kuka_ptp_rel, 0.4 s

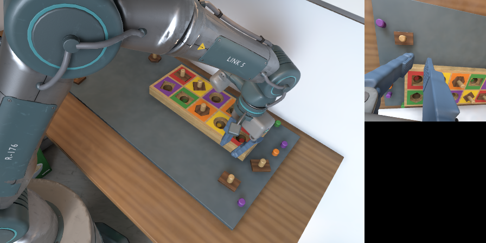R joints 39 26 96 4 65 -19, 448 -319 90, -5 12 -99, 38 92 10, 26. Torso joints 27. Base. Camera 17 -361 659, 58 24 -78, 48 -88 9

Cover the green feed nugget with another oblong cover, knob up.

PTP_REL {A1 5.10, A2 -3.69, A3 9.53, A4 -2.91, A5 -11.77, A6 -3.33}
